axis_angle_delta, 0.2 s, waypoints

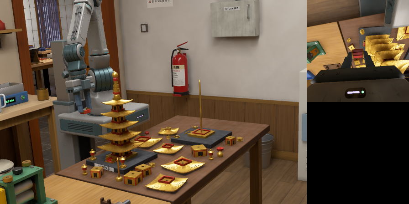R 207 -275 255, 14 -1 -99, 6 100 0, 35. Base. Camera 1372 -1443 631, -56 80 -22, 82 57 -6

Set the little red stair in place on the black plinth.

position: 0.7 1.8 6.7; rotation: -0.54 -0.78 0.30 0.1; gripper: 2.5
base: 0.0 0.0 0.0
